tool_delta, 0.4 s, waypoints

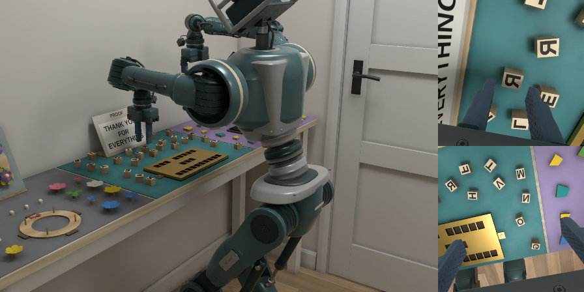R -87 360 1880, 0 100 0, 57 0 82, 110. L -272 558 1769, -1 100 0, 85 0 -53, 36. Base. Camera 609, 0 31 95, 100 0 0

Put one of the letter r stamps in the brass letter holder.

R500500500 L501498503500500498500 B500500500
